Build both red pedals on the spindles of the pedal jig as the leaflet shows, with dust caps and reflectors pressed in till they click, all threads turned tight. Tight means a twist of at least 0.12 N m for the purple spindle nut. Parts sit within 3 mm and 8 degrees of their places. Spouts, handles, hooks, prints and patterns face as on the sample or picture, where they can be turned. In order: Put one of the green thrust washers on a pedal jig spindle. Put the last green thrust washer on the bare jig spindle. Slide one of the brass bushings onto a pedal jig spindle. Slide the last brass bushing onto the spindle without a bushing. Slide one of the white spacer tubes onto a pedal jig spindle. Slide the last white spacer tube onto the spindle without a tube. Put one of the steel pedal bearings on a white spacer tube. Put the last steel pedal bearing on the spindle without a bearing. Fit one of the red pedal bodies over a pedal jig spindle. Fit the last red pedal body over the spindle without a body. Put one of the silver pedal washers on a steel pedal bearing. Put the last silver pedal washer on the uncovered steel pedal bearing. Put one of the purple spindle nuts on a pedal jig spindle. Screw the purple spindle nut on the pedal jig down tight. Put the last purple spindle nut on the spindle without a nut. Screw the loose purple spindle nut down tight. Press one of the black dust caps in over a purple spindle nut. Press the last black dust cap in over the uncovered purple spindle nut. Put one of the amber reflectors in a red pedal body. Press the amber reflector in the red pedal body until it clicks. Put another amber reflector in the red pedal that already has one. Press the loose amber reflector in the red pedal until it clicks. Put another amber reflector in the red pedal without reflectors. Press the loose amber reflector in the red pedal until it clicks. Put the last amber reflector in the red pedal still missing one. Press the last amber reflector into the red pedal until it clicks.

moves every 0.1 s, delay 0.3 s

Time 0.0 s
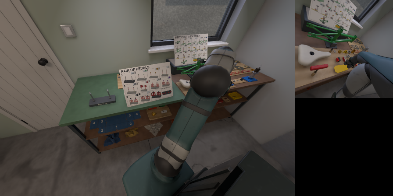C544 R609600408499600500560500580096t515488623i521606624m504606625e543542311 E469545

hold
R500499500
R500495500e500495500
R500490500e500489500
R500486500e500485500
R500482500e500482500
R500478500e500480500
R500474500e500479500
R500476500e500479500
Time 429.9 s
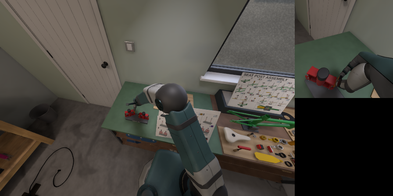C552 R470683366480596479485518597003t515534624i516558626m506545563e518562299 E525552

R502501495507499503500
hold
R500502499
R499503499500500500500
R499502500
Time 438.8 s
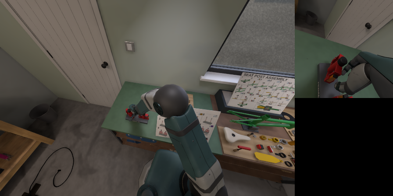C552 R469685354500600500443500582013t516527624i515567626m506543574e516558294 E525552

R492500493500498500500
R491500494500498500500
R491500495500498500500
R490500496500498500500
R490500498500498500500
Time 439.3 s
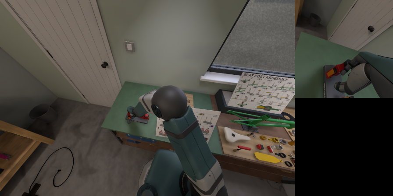C552 R466685349500600500440500580013t516527624i515567626m506543574e514557292 E525552

R490500499500498500500
R490500501
R490499502500499500500
R492499503
R493500504500499500500
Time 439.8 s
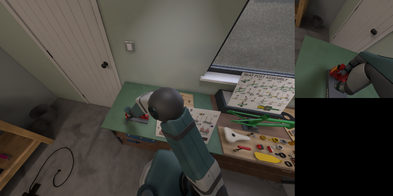C552 R461685348500600500437500577012t516527624i515566626m506543574e512558291 E525552

R493500504
R494500504
R496500504
R497500503
hold
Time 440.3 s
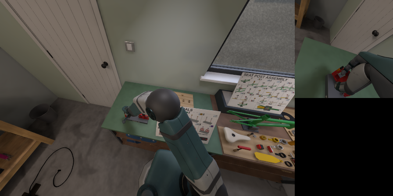C552 R456685350500600500436500577012t516527624i515566626m506543574e510560292 E525552

hold
hold
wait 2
R500490500t500499500
R501480501
R505476504500502500500
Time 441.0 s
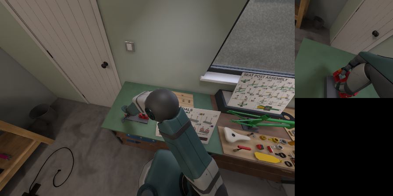C552 R455685351500600500436500577012t516527624i515566626m506543574e510560292 E525552

R511476509500504501500
R522477518500508502500
R532478525499512503500
R538481530499514503500
R541484533500514503500
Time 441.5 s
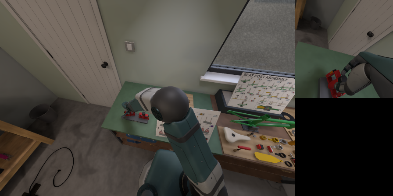C552 R459674354499600500439499579013t516527624i515566626m506543574e514555289 E525552

R542492534500514504500
R543499535500515504500
R544508534500514503500
R543514534500514503500
R542516533500514503500
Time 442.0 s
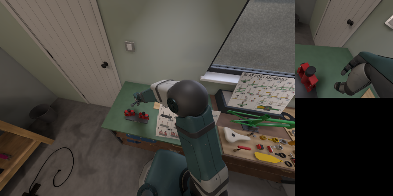C552 R479666371492600500462497593013t516527624i515566626m506543574e525551291 E525552

R542517533500513503500
R542517532500513503500
R542518532500513504500
R542518532501513504500
R542518532501512503500
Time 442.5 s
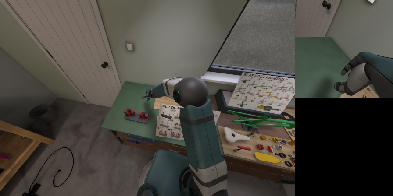C552 R501674390486599502488496599013t516527624i515566626m506543574e532558302 E525552

R542518532501512503500
R542517532501512503500
R541517531501511503500
R538516529501510503500
R530513523501508502500
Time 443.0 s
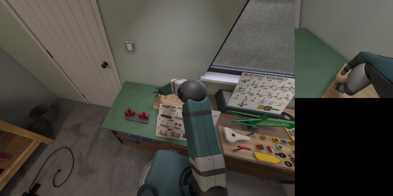C552 R522684408480598506512496599013t516527624i515566626m506543574e541570314 E525552

R521508515501505502500
R512504507501503501500
hold
hold
hold
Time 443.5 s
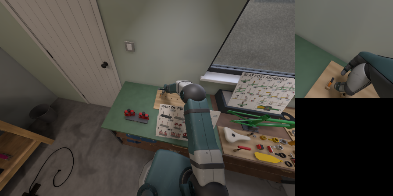C552 R538691420476597510527496596013t516527624i515566626m506543574e548582321 E525552

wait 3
R493506502500499500500
R487512504500498500500
R489515503500498500500
R493513501
R497511500
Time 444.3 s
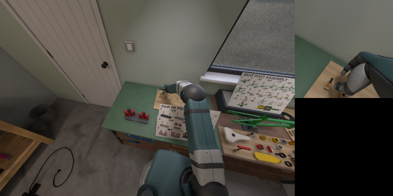C552 R537692421476596511527496596013t516527624i515566626m506543574e548584322 E525552

R499510500
R500507500
hold
hold
hold
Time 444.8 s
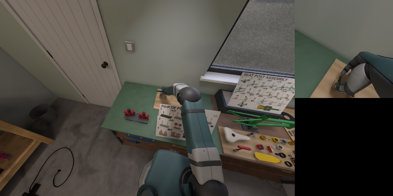C552 R533699422476596510525496597013t516527624i515566626m506543574e546590324 E525552

hold
Rt499505500i500494500
hold
Rt500505500i501494500
Rt500505500i501494500
Rt500504500i501494500
Rt500505500
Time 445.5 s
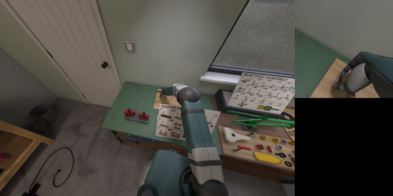C552 R533700422476596510525496597008t515530624i515562626m506543574e546590324 E525552

Rt500503499i500495498m500500499
R500500500t501507498i501492497m500500497
Rt501511496i502489495
Ri502490496m500500497
Rt501512496i502489496m500500497
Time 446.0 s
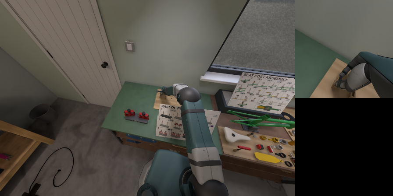C552 R533699422476596510525496597003t515533625i516558626m506543574e546590324 E525552

Rm500500497
Rm500500497
hold
Rm500500497
R500495500
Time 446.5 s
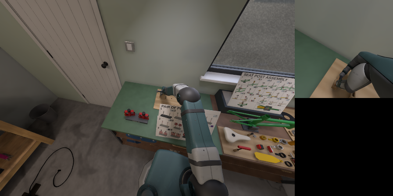C552 R533699422476596510525496597002t515534624i516557625m506543570e546590324 E525552

R500486500
R499479499m500500497
R496477496499499500500
R488480490499498500500
R478484480499497501500m500501498
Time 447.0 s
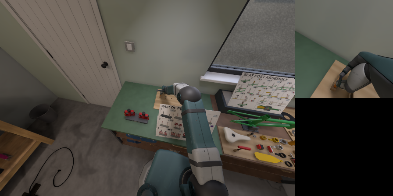C552 R533695422476596511525496597002t515534624i516558625m507544566e546588323 E525552

R469486472498496501500
R463487468497495501500
R460487466497494501500
R460487466497494501500
R460488466497494501500
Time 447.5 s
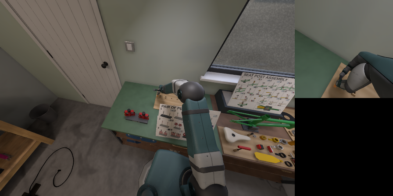C552 R523686412474596507520498598002t515534624i516558625m507545563e543576318 E525552

R460488465497494501500
R460488464498494501500
R460489463498494502500
R460489463498494501500
R461490463498493501500
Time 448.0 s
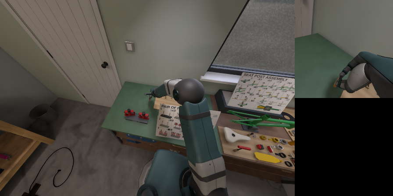C552 R502679392472596500509503600002t515534624i516558625m507545562e534564308 E525552

R461490463498493501500
R462490464498493501500
R467492468498494501500
R475494476498495501500
R484497485
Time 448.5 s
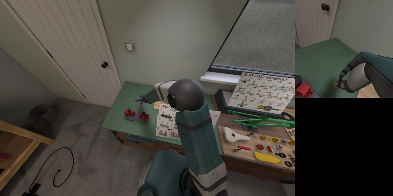C552 R481673372470595493496506600002t515534624i516558625m507545562e526555297 E525552

R492498493
R497499498500499500500
hold
hold
hold
